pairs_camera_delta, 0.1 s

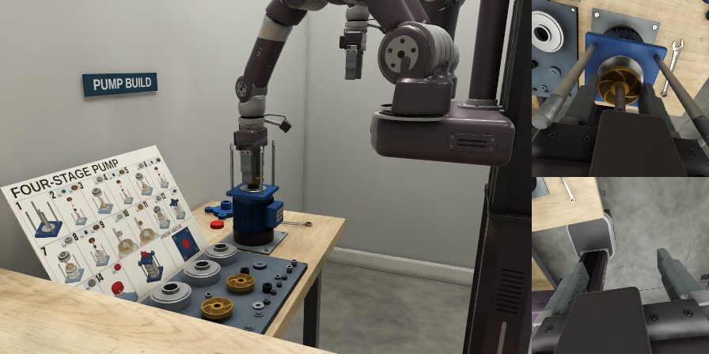R 266 -309 1264, -1 97 26, 37 -24 90, 94. L -34 -5 1094, 1 97 26, 37 -24 90, 57. Base. Camera 1180, 0 -97 -26

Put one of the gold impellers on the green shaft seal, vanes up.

R: position x=+0 y=+0 z=+0 | L: position x=+0 y=+0 z=+0 grip=+10 | base forward=+0 left=+0 turn_left=+0.0
